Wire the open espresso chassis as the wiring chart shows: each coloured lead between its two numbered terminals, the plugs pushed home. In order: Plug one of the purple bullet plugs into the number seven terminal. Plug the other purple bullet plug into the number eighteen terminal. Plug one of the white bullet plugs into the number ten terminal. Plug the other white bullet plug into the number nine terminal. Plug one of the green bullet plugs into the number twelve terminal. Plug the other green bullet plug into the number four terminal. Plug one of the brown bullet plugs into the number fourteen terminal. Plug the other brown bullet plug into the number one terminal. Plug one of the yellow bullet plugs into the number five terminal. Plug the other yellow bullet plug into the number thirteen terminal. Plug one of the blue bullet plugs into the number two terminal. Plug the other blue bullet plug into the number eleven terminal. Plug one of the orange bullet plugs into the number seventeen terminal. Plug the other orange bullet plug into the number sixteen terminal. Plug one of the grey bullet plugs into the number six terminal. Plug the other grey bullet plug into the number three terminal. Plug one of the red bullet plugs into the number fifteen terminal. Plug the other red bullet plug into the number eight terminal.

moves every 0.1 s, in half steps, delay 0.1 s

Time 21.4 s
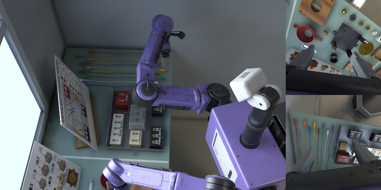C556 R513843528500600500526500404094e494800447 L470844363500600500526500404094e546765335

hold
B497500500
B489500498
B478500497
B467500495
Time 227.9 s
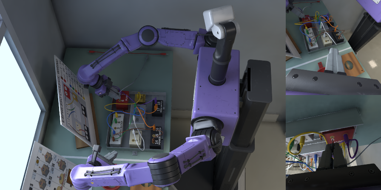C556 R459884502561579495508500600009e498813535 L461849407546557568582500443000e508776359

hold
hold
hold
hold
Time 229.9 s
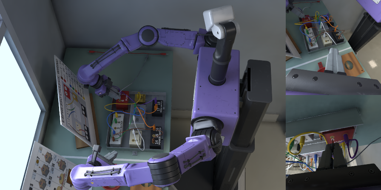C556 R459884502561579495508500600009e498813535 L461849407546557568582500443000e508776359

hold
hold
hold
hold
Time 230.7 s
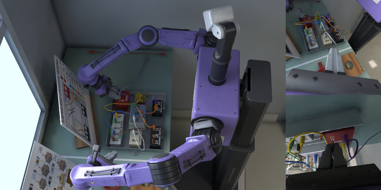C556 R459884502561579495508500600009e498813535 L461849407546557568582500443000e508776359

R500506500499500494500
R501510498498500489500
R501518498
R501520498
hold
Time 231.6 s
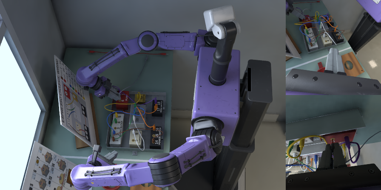C556 R459886502565576495508500600009e498817531 L462849407546557568582500443000e508776359

hold
R500512500
R500520500
R500526500
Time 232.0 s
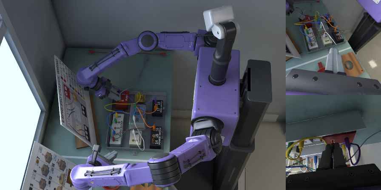C556 R459887502565576495508500600010e498818532 L461849407546557568582500443000e508776359

R498526499
hold
hold
R501520498
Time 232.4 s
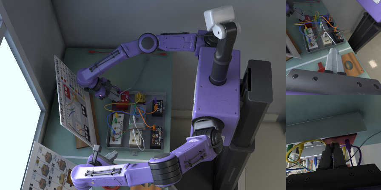C556 R459889502566575495508500600010e497820530 L462849407546557568582500443000e508776359

hold
hold
hold
R500506500
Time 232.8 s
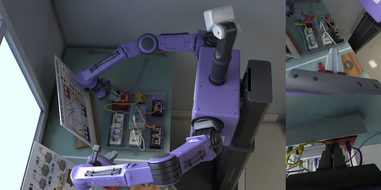C556 R459890502566575495508500600009e497820530 L462849407546557568582500443000e508776359

R500502500500500500510
R500500500
hold
hold
R500496500
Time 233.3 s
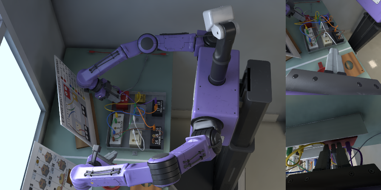C556 R459890502566575495508500600019e497820530 L461849407546557568582500443000e508777359

R494486501
R486472502
R475442507499500504500
R467416516500502510500
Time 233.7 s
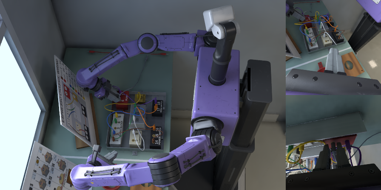C556 R458888502566575495508500600019e497819530 L461849407546557568582500443000e508776359

R468398529504514525500e512416560
R473398542507528539500e532392608
R483410552510540549500
R494428557512548552500
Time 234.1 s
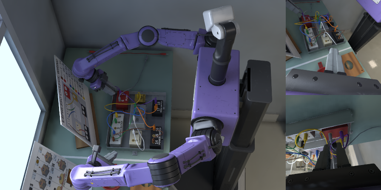C556 R453875505557582493514499599019e499809536 L461849407546557568582500443000e508776359

R504446557515554552500
R511462557518556551500
R520474555521556549500
R524482556524556546500
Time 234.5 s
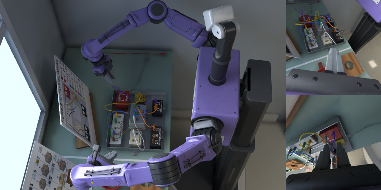C556 R453865514529595488540499592019e510793556 L461849407546557568582500443000e508776359

R531488556529558542500
R533494557531558539500
R537500555535558537500e565440516
R539506556537558534500
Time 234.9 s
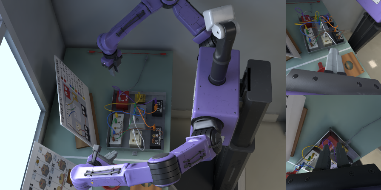C556 R456863522506600496563500577019e523782566 L461849407546557568582500443000e508776359

R543512557541558532500
R546516557545558527500
R549520559547560523500
R552524558548560519500e490446417
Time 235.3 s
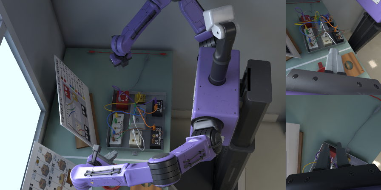C556 R463864532488597520586500551019e530772564 L461849407546557568582500443000e508777359

R553530560550560516500e475458404
R556534559551560511500e460472394
R561542560553560508500e447490384
R565550560553558505500e437510385
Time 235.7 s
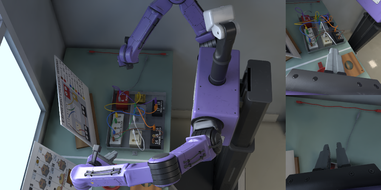C556 R471869541490587548598500521019e528765551 L461849407546557568582500443000e508776359

R571560562553558501500e426534389
R573566563551556497500
R567564554542544496500
R553556542531532495500
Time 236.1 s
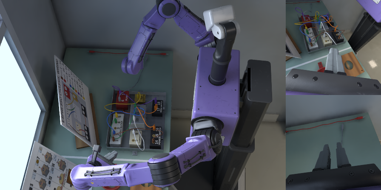C556 R482877551508571570599500489019e517768534 L461849407546557568582500443000e508776359

R535536527520518497500
hold
hold
hold
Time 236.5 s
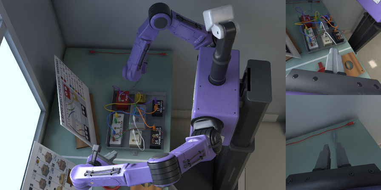C556 R488884556519560577597500476019e511775527 L461849407546557568582500443000e508776359

hold
hold
R503502500e500502514
R506504495500500497500e496510537
R511506491499500494500e494520567
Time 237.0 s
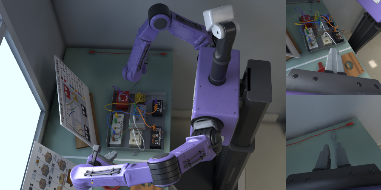C556 R489885557520559578597500475019e510776527 L461849407546557568582500443000e508776359

R510508490e496534595
R503504495e501544616
R498500503500500500500e508552621
R491494509499500504500e513550610
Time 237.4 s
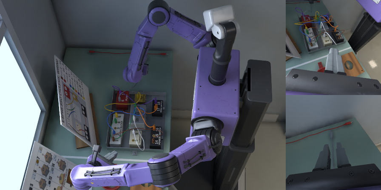C556 R490886555522559578597497475019e510780539 L461849407546557568582500443000e508776359

R492494511501500506500e513540582
R493494510e510526551
Re504514525
hold
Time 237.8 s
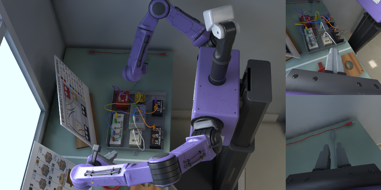C556 R489885556521560577597499475019e511786554 L461849408546557568582500443000e508776359

hold
R500500500
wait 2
R504502515
R510504534503502500500
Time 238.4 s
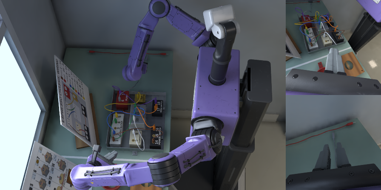C556 R489885557520560578597500475019e512787555 L461849407546557568582500443000e508776359

R517514566506504499500e516510536
R523528592508506499500e520522548
R527548604510508497500e513540548
R526568602510508497500e504554542
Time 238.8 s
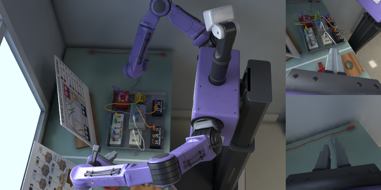C556 R490886564522558579596500473019e514788559 L461849407546557568582500443000e508776359

R521578581508506499500e493562527
R514580556e487564515
R509568533504500501500e487554508
R506550516503500500500
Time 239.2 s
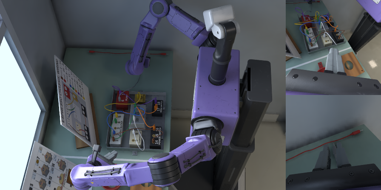C556 R494897578526554580595500470019e513797564 L461849408546557568583500443000e508776359

R503532507
hold
hold
hold
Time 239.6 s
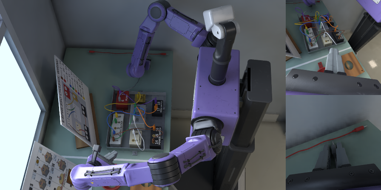C556 R494904580526553581595500469020e512802564 L461849407546557568582500443000e508776359

hold
R500502500499500502481
hold
hold
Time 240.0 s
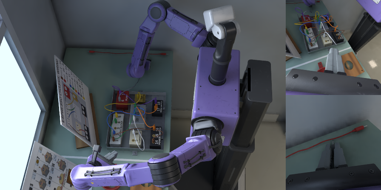C556 R495904580526553581595500469010e512802564 L461849407546557568582500443000e508776359

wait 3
R496492492500500500500
R494480481
R487456456490500503500
R477436432481500506500e520444502
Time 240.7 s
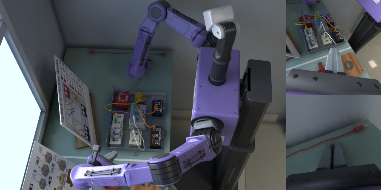C556 R494904580526553581595501469009e512802564 L461849407546557568582500443000e508776359

R466416405466500510500e537430514
R460408386456502513500e547428521
R452404373449512518500e548434519
R448406368446524521500e542444513
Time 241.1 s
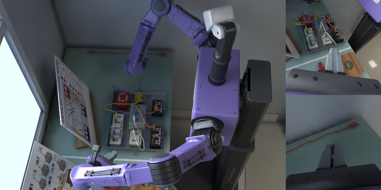C556 R490892567523565573595501470009e516792565 L461849407546557568582500443000e508776359

R446410369445536522500e534456507
R445416373446546525500e527466504
R447424377449552528500e522472503
R449432381452556530500e519478504
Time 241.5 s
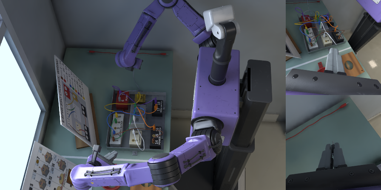C556 R482878547523585548589501455009e522784566 L461849407546557568582500443000e508776359

R452438383457558533500e518480503
R454444385459558534500
R456448386462560540500
R459452385464560541500
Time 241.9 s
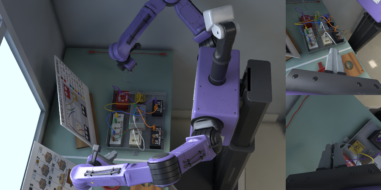C556 R475869531519595523575501433009e524781566 L461849407546557568582500443000e508776359

R461458385469560544500e514474490
R464462381472558544500e509470480
R463470379477558547500e505460462
R464476374479556551500e499448436
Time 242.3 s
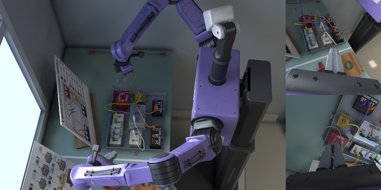C556 R469862514501600503550502413009e526776565 L461849407546557568582500443000e508776359

R464486367482554553500e494436405
R467496359485548556500e490430368
R469518353485534556500e486438336
R472542353489520554500e482456314
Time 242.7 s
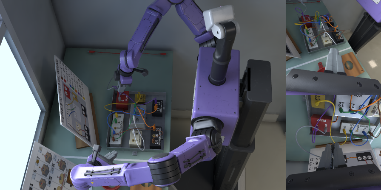C556 R463859492471596497518502402009e525767552 L461849408546557568582500443000e508776359

R477578366491508540500e468492316
R485608386e455528334
R493626419496498512500e450552369
R501628450497498505500e443568414
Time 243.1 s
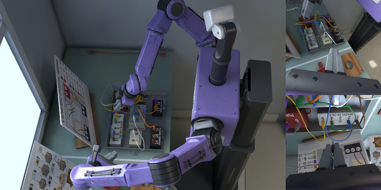C556 R459865473450587497509502400009e521764524 L461849407546557568582500443000e508776359

R507606473e447566460
R508578489e456554486
R501548496
R492526497
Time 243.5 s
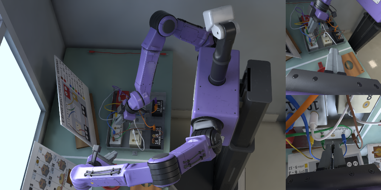C556 R459885464447585496509501400009e513773514 L461849407546557568582500443000e508776359

R485512497
R484506498
R488502499
R493502500
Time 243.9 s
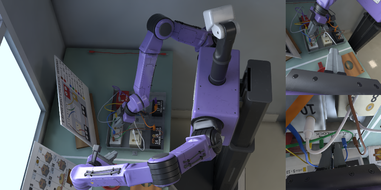C556 R457888464447585495509500400009e511776514 L461849407546557568582500443000e508776359

hold
hold
hold
hold
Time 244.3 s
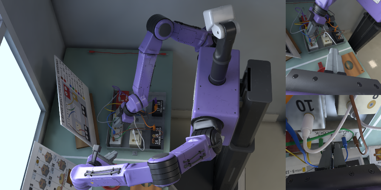C556 R456888464447585495509500400009e510777514 L461849407546557568582500443000e508776359

hold
hold
hold
hold
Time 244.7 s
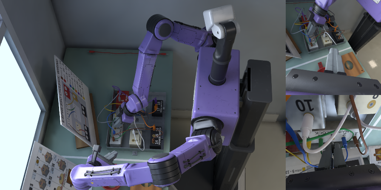C556 R456888464447585495509500400009e510777514 L461849407546557568582500443000e508776359

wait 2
R502504501499500502500
R502508501
R502516501e492514504
R502518501e487520508
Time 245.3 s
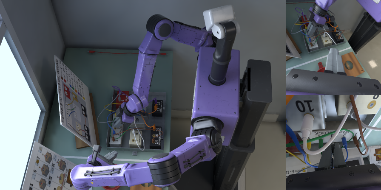C556 R456889464447585495509500400009e510777514 L461849407546557568582500443000e508776359

R499514502e489518509
R500508500e493510507
hold
hold
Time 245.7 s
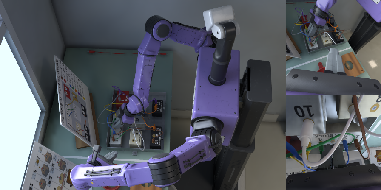C556 R456891464447584495509500400009e509779515 L461849407546557568582500443000e508776359

hold
R500512500
R500520500
R500526500e487522501
